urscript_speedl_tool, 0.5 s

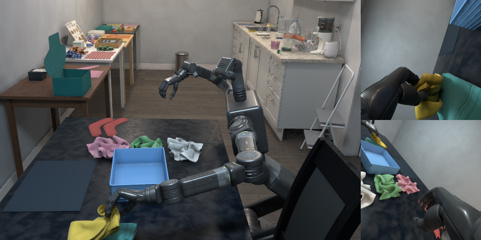R -59 648 1990, -25 95 -18, -78 -31 -54, 31, tips 15 24 124, 21 70 125, 4 70 125, -13 71 122, -28 72 109. L -218 757 1012, -64 66 -38, 76 49 -43, 3, tips 25 -38 125, 21 -60 127, 4 -53 126, -13 -47 121, -28 -49 110. Base. Camera 1632, 1 37 93, 100 -2 0

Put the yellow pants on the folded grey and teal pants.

speedl(in_tool([0.000, 0.000, 0.000, 0.00, 0.00, 0.00]), a=5) # right
rq_move(172) # right
set_thumb([0.000, 0.000, 0.000]) # right
set_index([0.000, 0.000, 0.000]) # right
set_middle([0.000, 0.000, 0.000]) # right
set_ring([0.000, 0.000, 0.000]) # right
set_little([0.000, 0.000, 0.000]) # right
speedl(in_tool([0.013, 0.034, 0.002, 0.04, 0.06, -0.16]), a=5) # left
rq_move(255) # left
set_thumb([0.000, 0.000, 0.000]) # left
set_index([0.000, 0.000, 0.000]) # left
set_middle([0.000, 0.000, 0.000]) # left
set_ring([0.000, 0.000, 0.000]) # left
set_little([0.000, 0.000, 0.000]) # left
set_base([0.000, 0.000, 0.000])
